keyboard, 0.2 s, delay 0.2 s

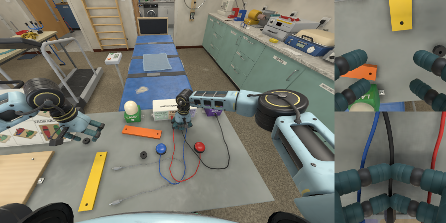R 83 561 363, 1 100 -7, -99 0 -10, 0, tips 19 -5 109, 19 7 110, -19 6 108, -19 -7 108. L -311 407 220, 0 100 0, -100 0 2, 44, tips 19 30 114, 19 -30 114, -19 -30 114, -19 30 114. Base. Camera 588, 0 75 66, 100 0 0

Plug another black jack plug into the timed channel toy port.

R> w4 L> x1
